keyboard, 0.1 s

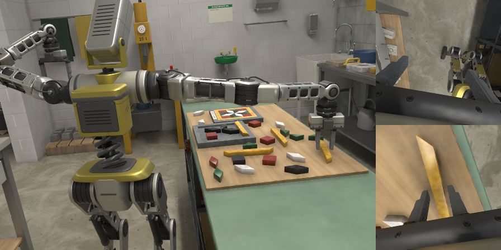R 465 468 1078, 0 100 0, 98 0 -20, 35. L -621 189 1462, 0 100 0, 99 0 -11, 110. Base. Camera 1368, -2 31 95, 100 8 0

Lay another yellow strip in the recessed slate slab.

R> x23
